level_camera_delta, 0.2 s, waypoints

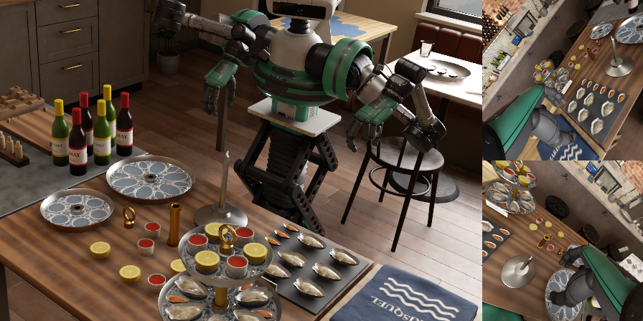R 7 712 1683, 6 100 7, -67 9 -74, 58, tips 15 9 124, 24 81 126, 6 84 125, -10 40 66, -22 39 60. L 391 684 1457, 5 100 -2, 89 -4 46, 58, tips 15 -9 124, 24 -81 126, 6 -84 125, -10 -40 66, -22 -39 60. Base. Camera 1061, 4 46 88, 100 -9 0

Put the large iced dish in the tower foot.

R458530506504506496479t500511500i500488500m501488500r500500501l500500500 L468525527499529498479t500489500i500512500m500512500r500500500l500500500 B500500500
